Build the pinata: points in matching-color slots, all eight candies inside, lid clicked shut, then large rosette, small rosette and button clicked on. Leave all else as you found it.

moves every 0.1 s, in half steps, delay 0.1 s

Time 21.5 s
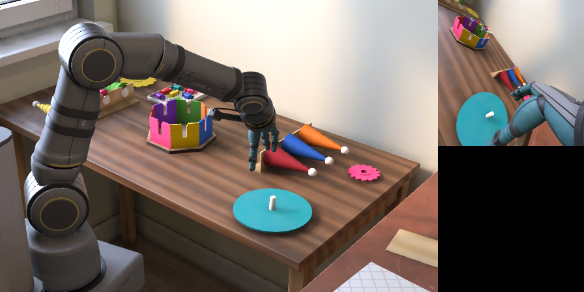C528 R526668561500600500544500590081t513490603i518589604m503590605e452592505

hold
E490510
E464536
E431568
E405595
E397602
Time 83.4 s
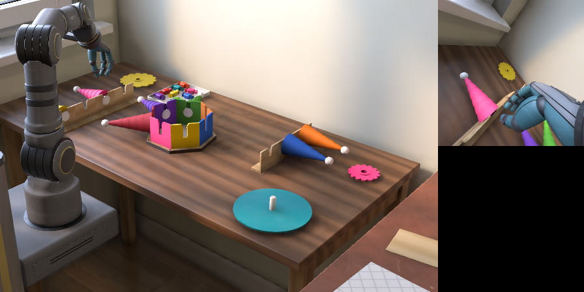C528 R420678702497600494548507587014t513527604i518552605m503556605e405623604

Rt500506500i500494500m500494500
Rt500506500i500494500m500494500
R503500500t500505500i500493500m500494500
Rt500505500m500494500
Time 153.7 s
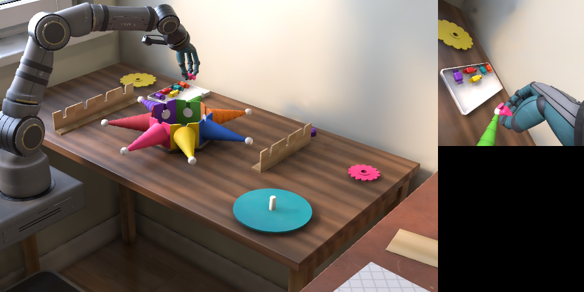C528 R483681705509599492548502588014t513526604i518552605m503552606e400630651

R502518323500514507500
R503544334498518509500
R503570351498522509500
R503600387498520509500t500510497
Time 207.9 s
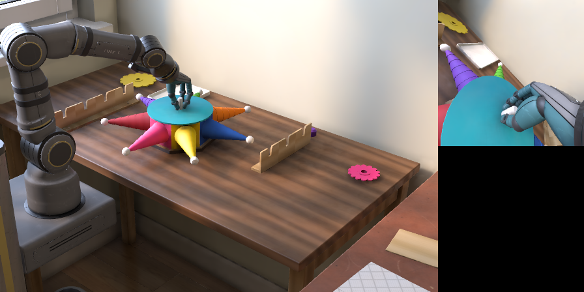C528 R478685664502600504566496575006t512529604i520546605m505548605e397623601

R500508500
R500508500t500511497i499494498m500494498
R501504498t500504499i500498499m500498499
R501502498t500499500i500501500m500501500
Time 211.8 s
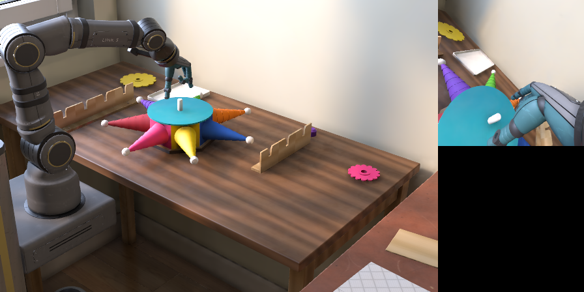C528 R478674665502600504566496575051t513495604i513580606m505536563e396623600

R472518577504498508500t500511488i500491487
R462526607507498510500t500510491i500498496
R452530629509498512500t499504499i500497499m500500499
R446534640510500513500t499500498i500499498m499500500
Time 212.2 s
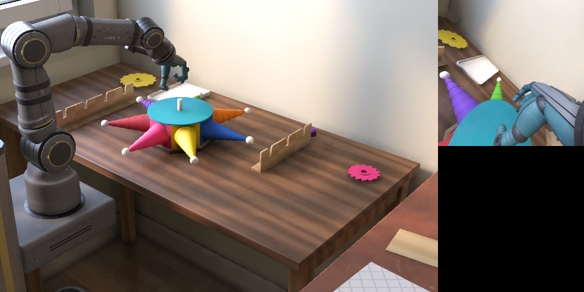C528 R475676675498600506566497575032t513508594i513570593m505536563e398622603

R444534646510500513500t500502497i500497497
R444534646510500513500t500502497i500498498
R444534646512498514500t500501499i500500499
R444534646512498514500t501505499i501495499m501500499
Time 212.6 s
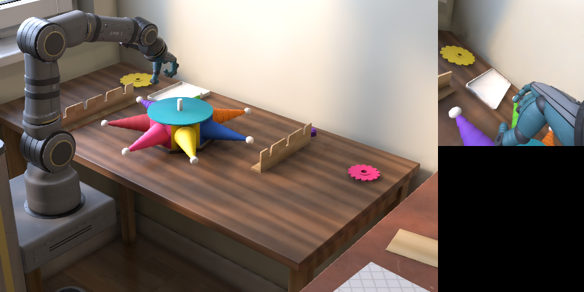C528 R466682698491599511566498575029t513511591i513567591m505536562e405622612

R444534646512500514500t500501499i500499500m501500500
R443534648512500514500
R443534648512500514500t500499500
R443534648512500514500
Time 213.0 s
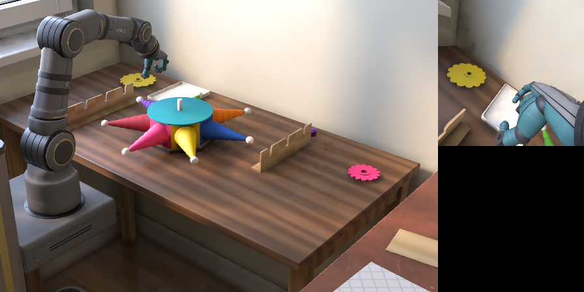C528 R456687722483597516566499575026t513513590i513566591m505536562e413625625

R444534646510500513500
R447534643510500513500
R450532635510500513500
R458528614510500510500
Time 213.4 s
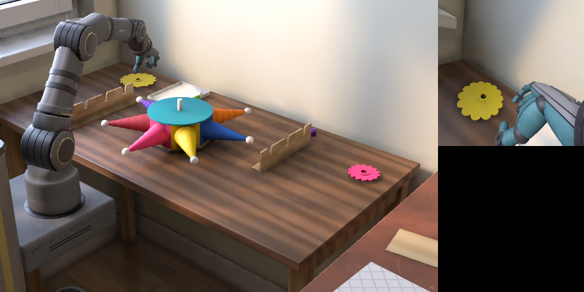C528 R447693746476595521566500575027t513512591i513566591m505536562e417633642

R467520586508500509500
R480512555
R490506530
R496502515
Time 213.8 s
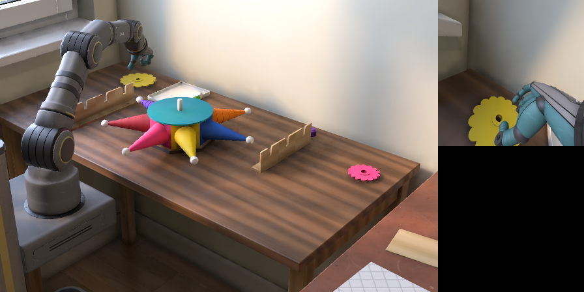C528 R440697763470592525566501576027t513512591i513566591m505536562e418643654

hold
hold
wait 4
R502496497
hold
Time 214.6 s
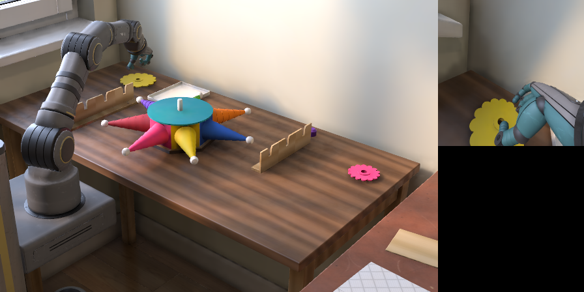C528 R440697764470592526566500575027t513512591i513566591m505536562e418645655

hold
hold
R500502500
R500512500
R499524504
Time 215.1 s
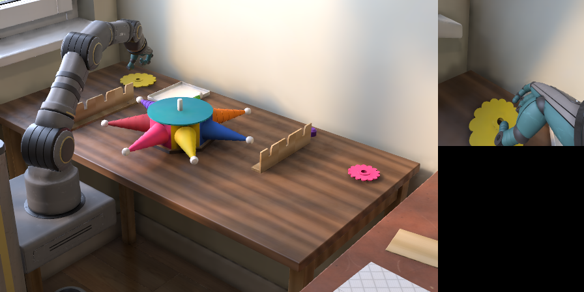C528 R440697764470592526566500575027t513512591i513566591m505536562e418644655

R499542504
R498554506
R498554503
R499544502t500503500i500497500
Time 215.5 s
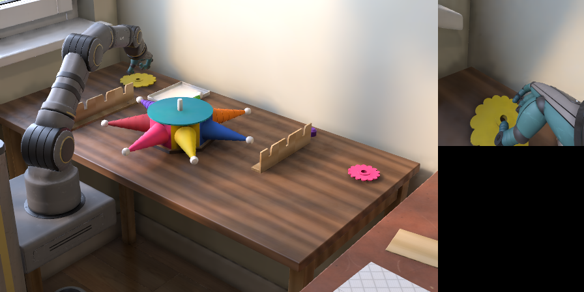C528 R440703764470592526566500575027t513512591i513566591m505536562e418646656

R500528500t501505500i501495500
hold
Ri500495500
R501502498i501495500
